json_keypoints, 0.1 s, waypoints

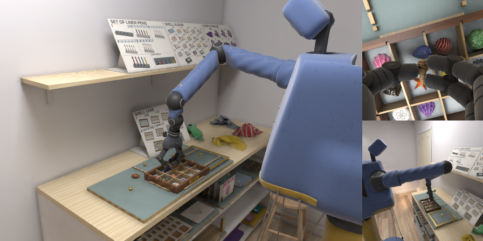R 699 -64 83, 17 -8 -98, -42 -91 0, 8, tips 0 -17 159, 15 14 161, -15 14 160. Base. Camera -80 1105 772, 50 -81 -30, -85 -53 3
{"arm": {"points": [678.6, -55.2, 200.8, 705.3, -51.7, 83.0, 693.6, -77.2, 83.0], "thumb": [0.0, -16.5, 158.5], "index": [15.2, 14.4, 160.7], "middle": [-15.2, 13.7, 159.8]}, "base": [0.0, 0.0, 0.000]}

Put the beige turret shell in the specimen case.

{"arm": {"points": [627.5, -100.5, 199.8, 646.2, -113.4, 81.6, 630.4, -125.6, 82.1], "thumb": [0.0, -14.3, 157.2], "index": [15.2, 10.4, 158.7], "middle": [-15.2, 11.8, 159.0]}, "base": [0.0, -0.1, -0.001]}
